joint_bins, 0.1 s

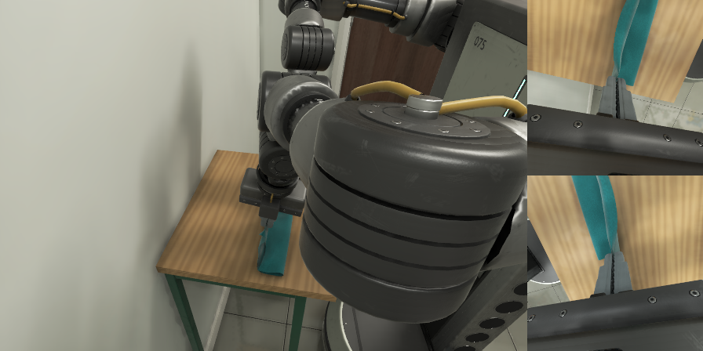R joints 102 9 -105 110 -67 -4 108, 480 -20 136, 16 15 -98, 98 -15 14, 2. L joints 101 25 -105 112 -65 0 77, 502 113 139, 11 -19 -97, -98 15 -14, 2. Torso joints 704. Base. Camera 489 521 589, 4 -77 -63, -100 -5 0

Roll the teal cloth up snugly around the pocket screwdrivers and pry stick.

127 119 126 142 123 114 148 0 126 130 125 147 129 111 139 8 128 128 128 128
